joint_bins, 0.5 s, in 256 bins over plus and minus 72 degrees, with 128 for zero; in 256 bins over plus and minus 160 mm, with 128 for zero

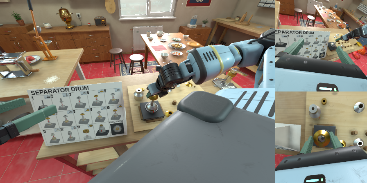R joints -20 105 21 137 -121 62 79, 395 -370 170, 44 -9 -90, -22 -98 0, 55. L joints 87 52 -55 138 65 -50 -141, 415 55 376, 49 -79 -38, -82 -57 12, 110. Torso joints 478. Base. Head -38 44. Camera 127 -51 584, 57 -44 -69, -62 -79 0

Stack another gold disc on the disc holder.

115 131 127 126 115 121 137 104 128 128 128 128 128 128 128 255 128 128 128 128 128 128
